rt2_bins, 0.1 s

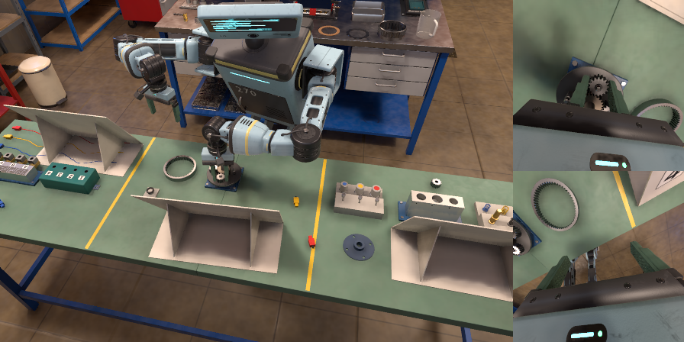R 387 -258 176, 1 0 -100, 0 -100 0, 110. L 478 40 48, 13 7 -99, 45 -89 0, 34. Base. Camera 1221 633 1055, -60 -35 -72, -48 88 -3

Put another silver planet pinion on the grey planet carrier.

0 128 128 128 128 128 128 0 128 128 128 128 128 128 142 128 128 128
